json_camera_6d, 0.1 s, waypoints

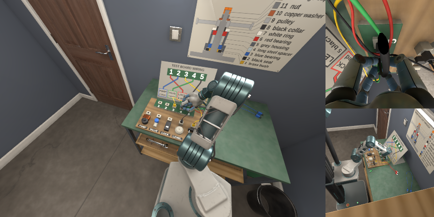R 159 -21 812, -54 36 76, -78 10 -61, 20, tips 0 -19 157, 19 0 157, 0 19 158, -19 0 158. Base. Head 20 52. Camera 706, 0 -61 -79
{"arm": {"position": [0.159, -0.021, 0.812], "rotation": [0.299, 0.927, -0.229, -0.785, 0.102, -0.611], "gripper": 0.020, "thumb": [0.000, -0.019, 0.157], "index": [0.019, 0.000, 0.157], "middle": [0.000, 0.019, 0.158], "ring": [-0.019, 0.000, 0.158]}, "base": [0.000, 0.000, 0.000], "head": [0.341, 0.909]}

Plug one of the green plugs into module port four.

{"arm": {"position": [0.156, -0.023, 0.812], "rotation": [0.320, 0.912, -0.256, -0.807, 0.121, -0.577], "gripper": 0.003, "thumb": [0.000, -0.020, 0.158], "index": [0.019, 0.000, 0.158], "middle": [0.000, 0.004, 0.151], "ring": [-0.002, 0.000, 0.149]}, "base": [0.000, 0.000, 0.000], "head": [0.334, 0.905]}
